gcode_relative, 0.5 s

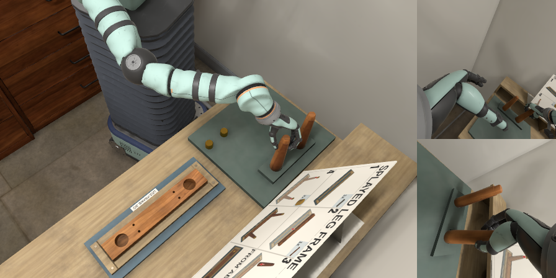R 691 -296 148, 22 -29 -93, 80 60 0, 21, tips 13 22 104, 18 56 105, 4 55 105. L 458 24 353, 48 -79 -39, -80 -57 18, 81, tips 13 10 103, 18 -89 104, 3 -89 105. Camera 769 -854 1012, -25 46 -85, 86 51 2

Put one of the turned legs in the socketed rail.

T1 G91 G1 X-17.8 Y-27.8 Z48.5 A1.1 B0.1 C-2.0 S6.1
T1 M100 (thumb) 0.1 1.8 -0.2
T2 G91 G1 X-0.1 Y0.4 Z0.0
